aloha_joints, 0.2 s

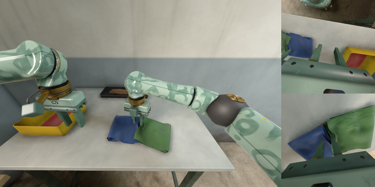R joints 104 6 -83 78 129 -122 -44, 546 12 884, 0 -4 -100, -37 -93 3, 26. L joints 134 54 -100 118 149 -115 97, 455 233 980, 0 0 -100, 9 100 0, 41. Torso joints 189. Base. Head 0 32. Camera 226 0 1243, 85 0 -52, 0 -100 0
[2.338, 0.939, -1.742, 2.059, 2.601, -2.013, 1.692, 0.37, 1.818, 0.103, -1.443, 1.366, 2.246, -2.134, -0.771, 0.23, 0.189, 0.000, 0.000, 0.000, 0.000, 0.551]

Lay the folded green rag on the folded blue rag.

[2.337, 0.939, -1.742, 2.059, 2.600, -2.013, 1.691, 0.37, 1.837, 0.125, -1.424, 1.394, 2.254, -2.116, -0.747, 0.25, 0.189, 0.000, 0.000, 0.000, -0.002, 0.551]
